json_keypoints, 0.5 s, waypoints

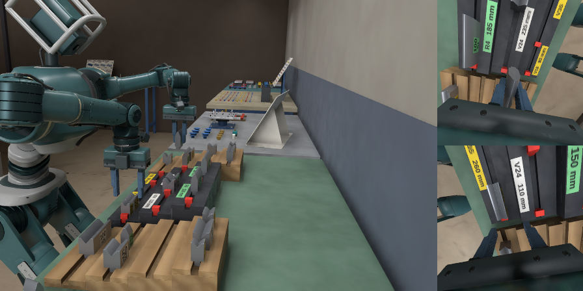R 329 -195 104, 0 0 -100, 100 0 0, 56. L 385 178 166, -1 1 -100, -100 0 1, 20. Base. Camera 665 -1099 470, -11 96 -24, 99 11 3
{"right": {"points": [329.0, -195.9, 223.7, 290.9, -195.3, 103.8, 366.9, -195.6, 103.7]}, "left": {"points": [385.8, 177.6, 286.2, 364.9, 178.4, 166.4, 404.8, 178.3, 166.1]}, "base": [0.0, 0.0, 0.000]}

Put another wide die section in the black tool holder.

{"right": {"points": [367.7, -362.6, 237.5, 329.4, -362.5, 117.6, 405.2, -362.8, 117.4]}, "left": {"points": [479.3, 56.1, 299.0, 468.9, 56.5, 179.0, 488.9, 56.5, 178.9]}, "base": [-0.1, 0.0, 0.000]}
